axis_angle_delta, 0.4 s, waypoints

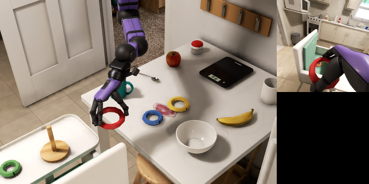R -249 -328 162, -4 -45 -89, -100 -6 8, 93, tips 15 -12 120, 21 95 122, 4 103 123, -12 103 119, -28 94 102. Base. Camera -572 -1203 1001, 35 71 -62, 88 -46 -3

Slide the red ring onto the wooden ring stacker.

position: -9.4 3.9 0.0; rotation: -0.11 0.04 -0.99 16.3; gripper: 8.1; thumb: -0.1 0.6 0.1; index: 0.0 0.0 0.0; middle: 0.1 -0.9 0.1; ring: 0.0 -0.6 0.1; little: 0.0 0.0 0.0
